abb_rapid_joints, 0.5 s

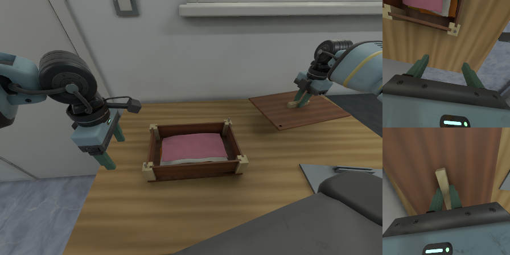R joints 118 65 -89 52 -91 93 -98, 524 -633 127, 0 0 -100, -100 6 0, 18. L joints 144 26 -113 106 -68 76 148, 462 102 172, 0 1 -100, -97 23 0, 81. Torso joints 417. Base. Head -18 45. Camera 186 -25 486, 67 -22 -71, -31 -95 0
T_ROB_R: MoveAbsJ [118.1,64.6,-88.6,52.5,-91.1,93.5,-98.5], vmax, fine, tool0;
T_ROB_R: g_MoveTo 17.6;
T_ROB_L: MoveAbsJ [144.3,26.4,-112.9,105.9,-67.6,75.7,148.2], vmax, fine, tool0;
T_ROB_L: g_MoveTo 81.0;
Set_torso [416.6];
Set_base [0.0,0.0,0.0];
Set_head [-18.0,45.2];

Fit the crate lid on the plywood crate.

T_ROB_R: MoveAbsJ [120.1,68.7,-86.4,73.0,-90.7,98.5,-80.9], vmax, fine, tool0;
T_ROB_R: g_MoveTo 0.0;
T_ROB_L: MoveAbsJ [144.1,26.4,-113.1,106.0,-67.8,75.5,148.2], vmax, fine, tool0;
Set_torso [417.4];
Set_base [-0.2,0.0,0.0];
